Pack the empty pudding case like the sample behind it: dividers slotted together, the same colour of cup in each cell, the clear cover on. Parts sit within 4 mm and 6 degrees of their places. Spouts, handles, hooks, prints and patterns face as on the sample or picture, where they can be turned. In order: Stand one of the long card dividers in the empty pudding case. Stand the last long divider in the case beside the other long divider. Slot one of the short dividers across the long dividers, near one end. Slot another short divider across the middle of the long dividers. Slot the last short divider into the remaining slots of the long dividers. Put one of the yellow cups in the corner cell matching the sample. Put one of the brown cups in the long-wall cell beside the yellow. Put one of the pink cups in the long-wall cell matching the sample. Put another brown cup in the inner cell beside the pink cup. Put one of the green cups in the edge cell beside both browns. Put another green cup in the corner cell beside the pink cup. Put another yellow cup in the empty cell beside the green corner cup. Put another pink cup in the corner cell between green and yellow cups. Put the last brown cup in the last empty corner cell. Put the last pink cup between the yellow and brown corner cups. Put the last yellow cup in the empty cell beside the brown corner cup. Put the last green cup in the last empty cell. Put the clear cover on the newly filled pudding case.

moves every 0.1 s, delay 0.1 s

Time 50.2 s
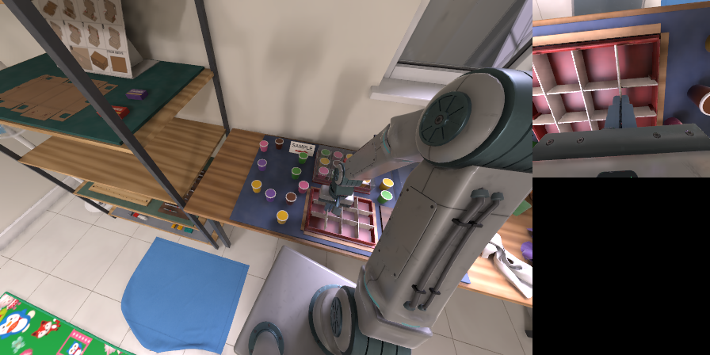C554 R561669329500600499404500526001e558532287

R500515499
R500509499
hold
hold
hold
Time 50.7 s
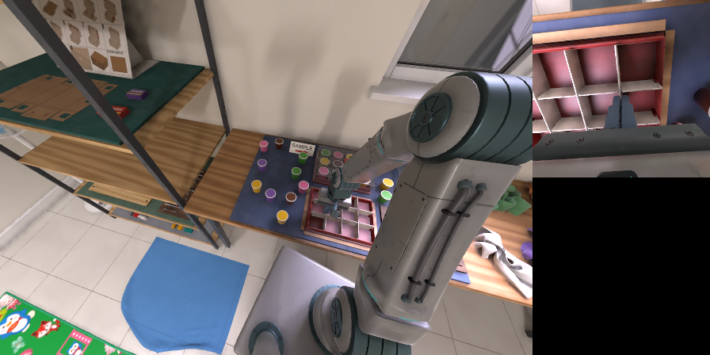C554 R561673329500600500404500526001e559535292

R500502499500499500517
hold
R500501500500500500500
hold
R500498500
R500493500
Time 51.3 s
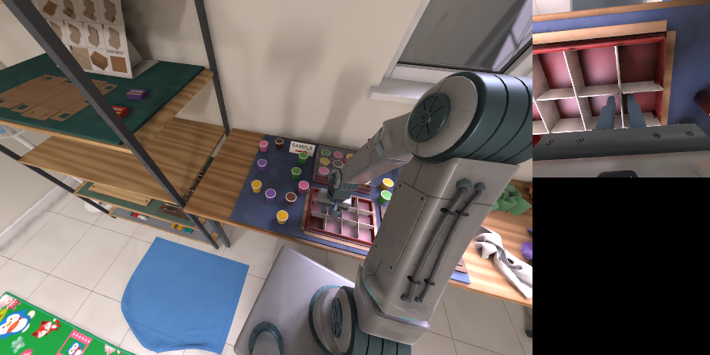C554 R561674329500600500403500526018e559535292

R500486500
R496477499500501500500
R489472499500502500540
R473477496500506500540
R460487494500509501530
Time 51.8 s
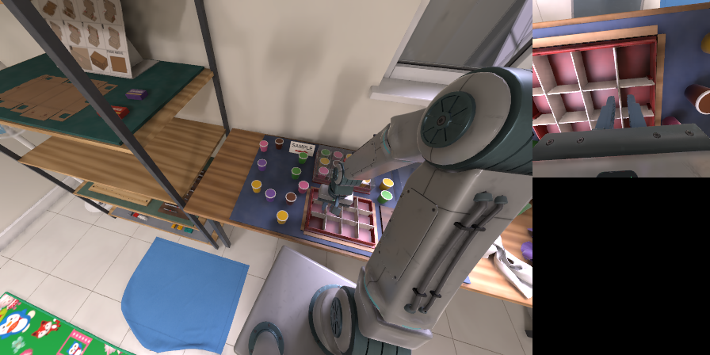C554 R559666329500600500404500527032e557531285

R450496493500511501500
R448499492500511500500
R446500492500511500500
R447500492500511500500
R449500493500512501500
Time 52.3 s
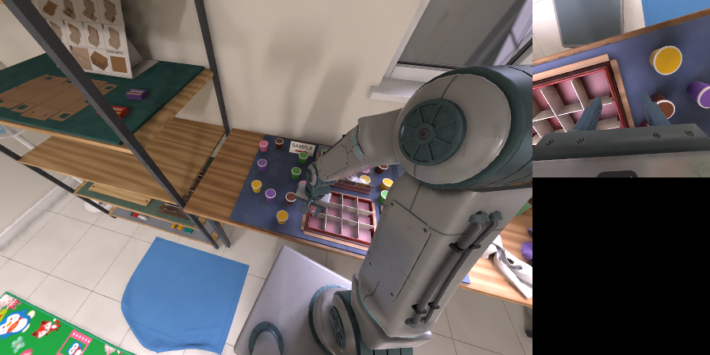C554 R536662325500600500410500543062e545528280

R453501493500511501500
R465503495500508501500
R478505497500505500500
R491504499
hold
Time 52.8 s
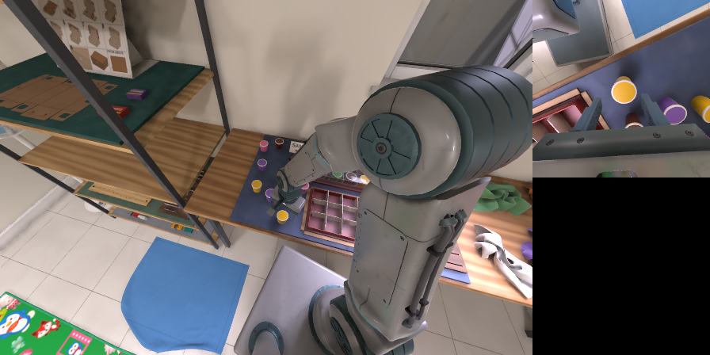C554 R516663322500600500418500557062e535529280

hold
hold
R499507500
R499514500
R499519500
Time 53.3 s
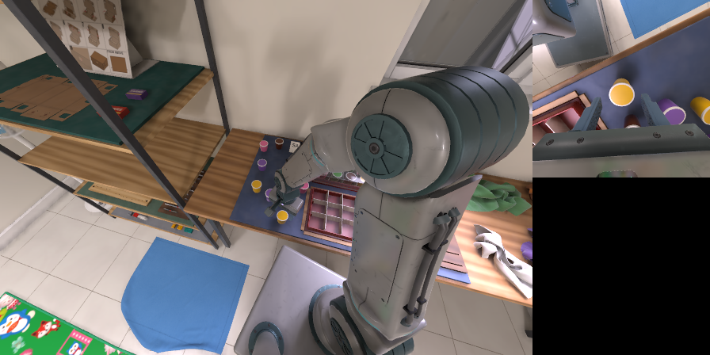C554 R515664322500600500418500558062e534530281

R500517500
R500511499
hold
hold
R500500500500500500481
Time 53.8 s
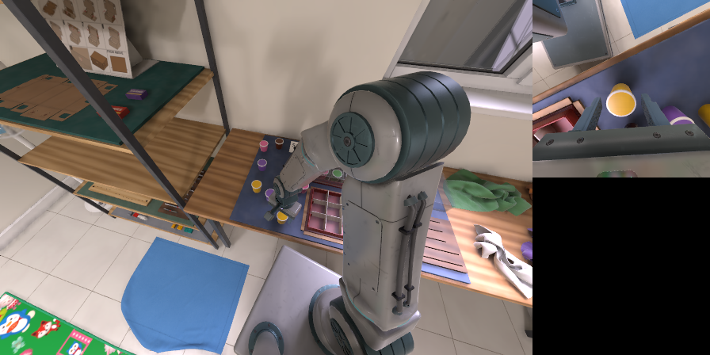C554 R515671322500600500418500558062e531533287

hold
hold
hold
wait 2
R501493500
R502484500
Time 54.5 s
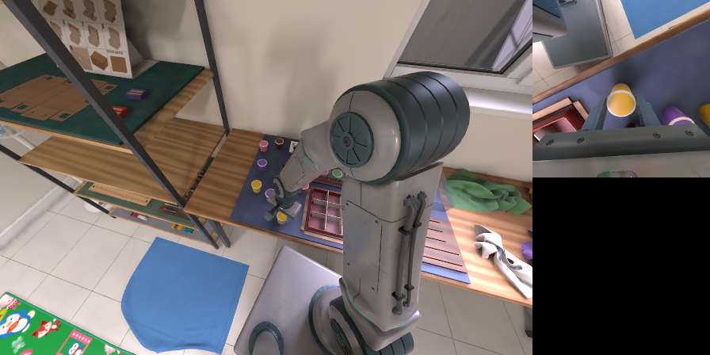C554 R515671322500600500418500558045e531533287

R506471499500501500500
R513464497500502500500
R526470494500504500500
R538483492500506501500
R548494491500508500500
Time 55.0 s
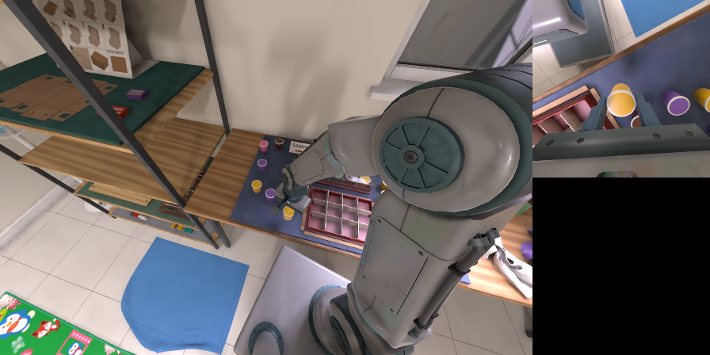C554 R522658321500600500420500561045e538527275

R553498490500508500500
R555499488500509500500
R555500488500509500500
R555500489499509499500
R555500489499508499500
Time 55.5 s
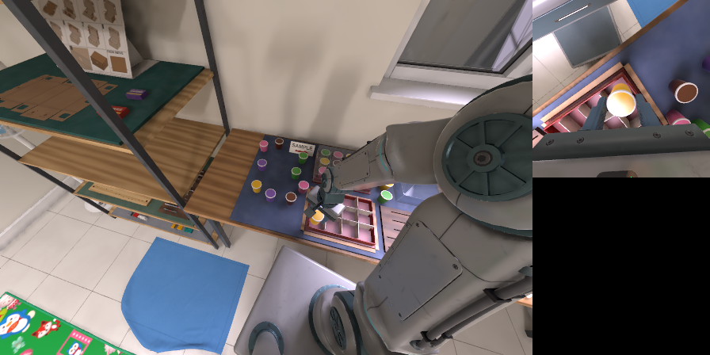C554 R548657315499600500430499572045e547524268

R555500489500508499500
R556500488500508500500
R555500488500509500500
R555500489500509499500
R553500490500508499500
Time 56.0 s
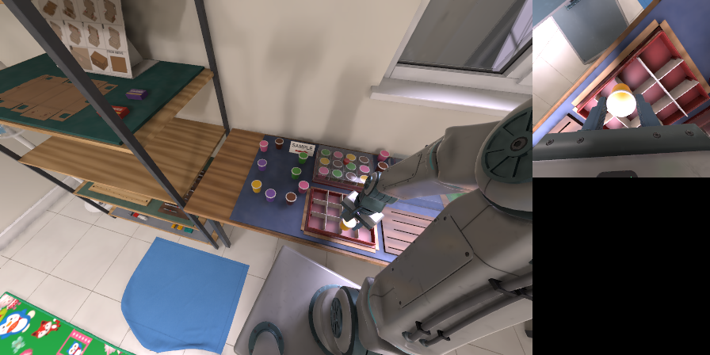C554 R576657310499600500442499581045e555524267

R549500490500508499500
R537503492500506500500
R523506495500504499500
R510505498
hold
